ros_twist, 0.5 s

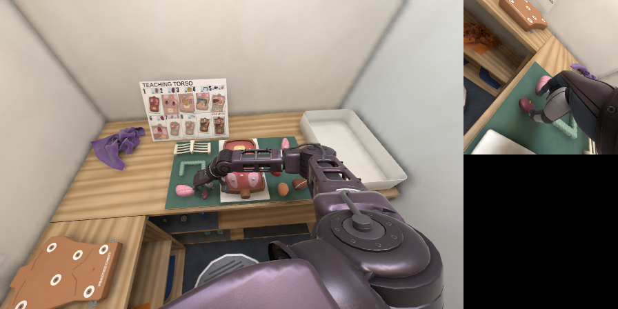R 430 -46 63, 0 0 -100, 36 93 0, 19, tips 13 17 104, 14 60 105, 5 37 61, -8 34 55, -18 33 50. Base. Camera 119 -32 676, 56 -24 -79, -40 -91 0

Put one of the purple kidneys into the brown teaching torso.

twist: {linear: {x: 0.001, y: 0.000, z: -0.015}, angular: {x: 0.00, y: 0.00, z: 0.00}}
gripper: {position: 0.021}
thumb: {thumb_x: -0.002, thumb_y: 0.004, thumb_z: -0.001}
index: {index_x: -0.002, index_y: 0.000, index_z: 0.000}
middle: {middle_x: 0.000, middle_y: 0.000, middle_z: 0.002}
ring: {ring_x: 0.000, ring_y: 0.000, ring_z: 0.002}
little: {little_x: 0.002, little_y: 0.000, little_z: -0.001}
cmd_vel: {linear: {x: 0.000, y: 0.000}, angular: {z: 0.000}}
